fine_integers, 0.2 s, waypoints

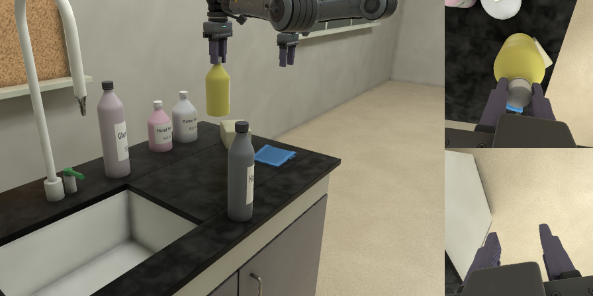R 310 -271 229, 0 0 -100, 0 -100 0, 51. L 315 172 297, 0 0 -100, 0 -100 0, 29. Base. Camera -509 1131 503, 59 -71 -39, -77 -64 0
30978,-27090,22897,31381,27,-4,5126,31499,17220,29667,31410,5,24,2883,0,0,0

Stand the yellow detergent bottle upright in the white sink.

30990,-26978,22886,31380,27,4,5126,31496,17306,29836,31427,13,40,0,-1935,4123,0
